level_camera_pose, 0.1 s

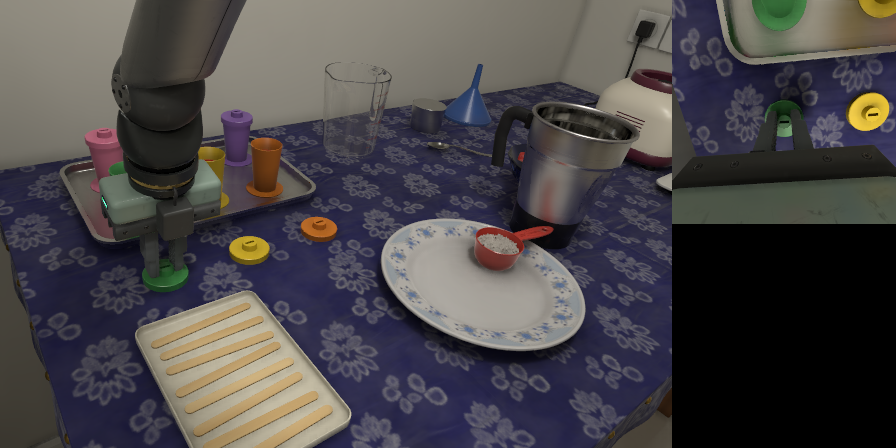R -157 377 466, -9 99 13, 81 0 59, 17. Base. Camera 400, 6 54 84, 99 -12 0
R461594366491599513581500559017 B500500500

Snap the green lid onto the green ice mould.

R461592366491599513581500559000
